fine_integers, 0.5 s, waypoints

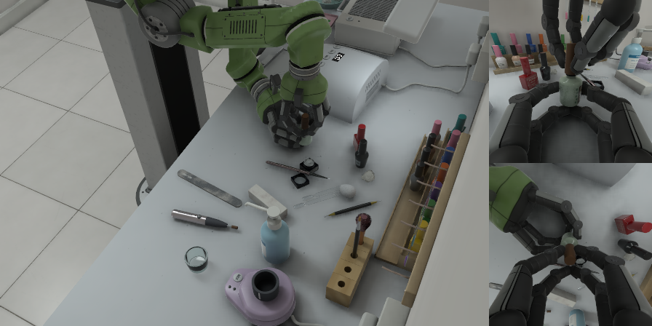R 427 -186 839, -1 1 -100, 99 16 -1, 11, tips 18 -14 146, 18 13 145, -18 5 145, -18 -5 145. L 418 -167 780, 85 -50 -18, -51 -86 -1, 25, tips 18 20 146, 18 -21 145, -18 -5 140, -18 4 140. Camera 745 -928 1619, -37 56 -74, 88 47 -8
42715,-18587,83854,-20290,-23806,-79,1067,1840,-1411,14566,1842,1256,14548,-1842,469,14525,-1842,-536,14522,41804,-16695,77982,21070,-5765,17648,2479,1801,1970,14621,1842,-2109,14510,-1842,-493,14007,-1842,450,14006

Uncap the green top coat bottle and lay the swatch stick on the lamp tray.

43821,-17850,83918,-8631,-30077,-69,0,1804,1154,13162,2042,-2153,12335,-1842,-2887,12120,-1842,2873,12115,41760,-16690,78055,21058,-5737,17637,977,1826,-1664,12465,1842,2550,11678,-1842,2372,12048,-1842,-2401,12051
